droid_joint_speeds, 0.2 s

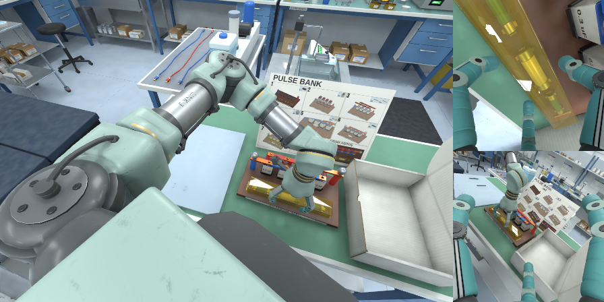R joints -13 32 58 140 -88 99 -144, 279 -277 332, 52 84 -12, 84 -53 -11, 142, tips 0 -82 147, 71 41 147, -71 41 147. L joints 87 20 -112 109 -126 82 88, 422 56 56, 2 1 -100, 95 32 2, 88, tips 0 52 146, 44 -26 146, -45 -26 147. Torso joints 455. Base. Head 39 51. Camera 84 46 635, 49 39 -78, 62 -78 0

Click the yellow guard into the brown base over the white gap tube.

[0.00, 0.00, 0.00, 0.00, 0.00, 0.00, 0.00, 0.00, 0.000, 0.000, 0.000, 0.000, 0.000, 0.000, 0.000, 0.000, 0.000, 0.28, 0.07, 0.12, 0.28, 0.05, 0.19, 0.11, 0.27, 0.000, 0.050, 0.000, 0.047, -0.025, -0.002, -0.046, -0.022, -0.001, 0.000, 0.000, 0.000, 0.00, 0.00, 0.00]
